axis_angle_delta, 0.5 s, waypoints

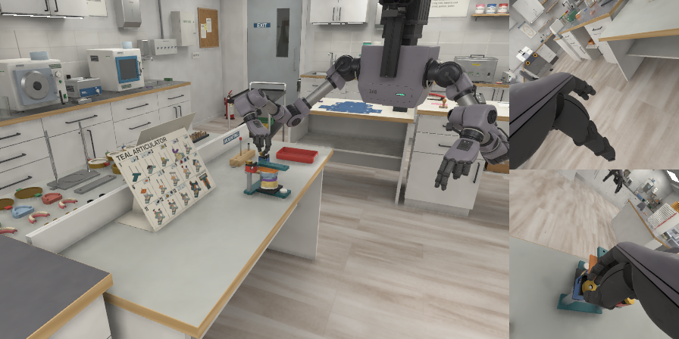R 498 -373 167, 0 1 -100, 15 99 1, 18, tips 15 29 125, 22 63 126, 5 63 126, -11 41 66, -27 38 59. L 470 360 214, 0 0 -100, -98 18 0, 96, tips 15 10 124, 26 -103 125, 5 -104 125, -11 -40 66, -27 -37 59. Base. Camera 1635 516 650, -72 -59 -37, -64 77 0

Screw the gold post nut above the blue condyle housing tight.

right position: 0.0 0.1 -0.3; rotation: 0.00 0.00 -1.00 57.7; gripper: 0.2; thumb: 0.1 0.9 -0.2; index: 0.0 -0.3 -0.1; middle: 0.0 -0.4 -0.2; ring: 0.0 0.0 -0.5; little: 0.0 0.1 -0.4
left position: -0.1 0.0 -0.1; thumb: 0.0 0.0 0.0; index: 0.0 0.0 0.0; middle: 0.0 0.0 0.0; ring: 0.0 0.0 0.0; little: 0.0 0.0 0.0
base: 0.0 0.0 0.0
